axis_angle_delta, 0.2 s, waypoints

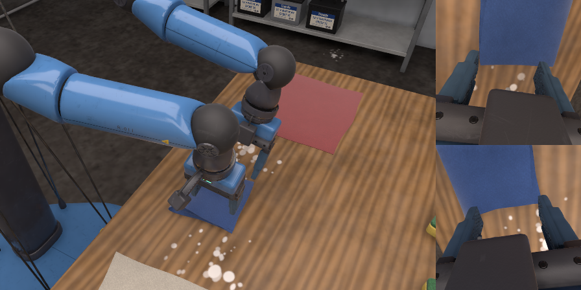R 642 -2 76, -10 21 -97, 99 0 -10, 72. L 642 100 76, -17 -21 -96, -99 0 17, 72. Camera 863 -419 667, -33 64 -69, 89 46 0

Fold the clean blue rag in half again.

right position: 0.0 -1.6 2.9; rotation: 0.01 -1.00 0.00 1.1
left position: 0.1 1.6 3.0; rotation: 0.02 -1.00 0.00 2.2
